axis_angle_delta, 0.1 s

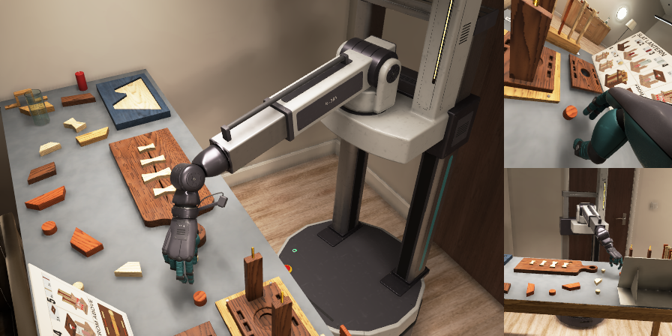R 764 80 71, -1 -1 -100, 76 65 -1, 45, tips 15 17 122, 24 77 123, 6 78 123, -9 32 78, -18 32 70. Base. Camera 1156 814 1018, -50 -61 -61, -76 64 -2

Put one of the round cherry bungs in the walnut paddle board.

position: 1.3 3.3 0.0; rotation: 0.07 -0.02 1.00 6.0; gripper: 4.5; thumb: 0.0 0.0 0.0; index: 0.0 0.0 0.0; middle: 0.0 0.0 0.0; ring: -0.1 -0.1 0.0; little: 0.1 0.0 0.0
base: 0.0 0.0 0.0
